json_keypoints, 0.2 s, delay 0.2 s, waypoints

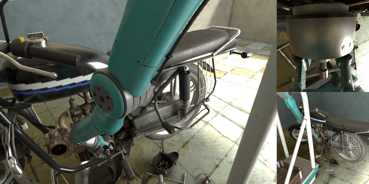R 821 -44 379, 12 -46 -88, -22 -88 43, 41. Camera 257 211 1039, 65 -57 -49, -68 -73 -5
{"arm": {"points": [805.9, 11.5, 483.8, 827.2, -17.6, 365.4, 814.0, -70.8, 391.7]}}

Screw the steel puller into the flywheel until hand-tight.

{"arm": {"points": [806.2, 11.7, 482.9, 822.9, -34.8, 373.1, 818.4, -53.0, 382.0]}}
